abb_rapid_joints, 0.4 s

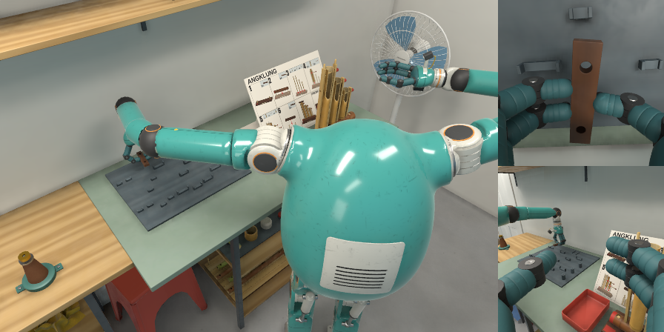R joints 96 95 -90 123 27 41 158, 382 -107 396, 9 100 1, 100 -9 1, 46, tips 0 -32 145, 12 31 147, -12 31 146. L joints 8 87 -7 55 93 -84 -85, 278 738 61, -2 -5 -100, -62 78 -2, 16, tips 0 18 129, 12 -14 130, -12 -15 130. Torso joints 482. Base. Camera -737 197 961, 74 10 -66, 11 -99 -2
T_ROB_R: MoveAbsJ [95.6,95.1,-90.0,123.1,27.3,41.0,157.7], vmax, fine, tool0;
T_ROB_R: g_MoveTo 45.8;
T_ROB_R: Set_thumb [0.0,-31.9,145.4];
T_ROB_R: Set_index [11.5,31.1,146.8];
T_ROB_R: Set_middle [-11.5,31.1,146.5];
T_ROB_L: MoveAbsJ [7.6,87.0,-6.7,54.8,93.4,-84.2,-84.6], vmax, fine, tool0;
T_ROB_L: g_MoveTo 15.7;
T_ROB_L: Set_thumb [0.0,18.5,128.9];
T_ROB_L: Set_index [11.5,-14.2,130.2];
T_ROB_L: Set_middle [-11.5,-14.5,130.4];
Set_torso [482.5];
Set_base [0.0,0.0,0.0];

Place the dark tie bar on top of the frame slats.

T_ROB_R: g_MoveTo 46.4;
T_ROB_R: Set_thumb [0.0,-32.4,145.3];
T_ROB_R: Set_index [11.5,30.9,146.0];
T_ROB_R: Set_middle [-11.5,30.9,146.5];
T_ROB_L: MoveAbsJ [0.5,92.5,1.6,70.3,101.6,-89.0,-80.5], vmax, fine, tool0;
T_ROB_L: g_MoveTo 1.2;
T_ROB_L: Set_thumb [0.0,13.6,126.9];
T_ROB_L: Set_index [11.5,-10.4,128.5];
T_ROB_L: Set_middle [-11.5,-10.8,129.0];
Set_base [0.1,0.0,0.0];
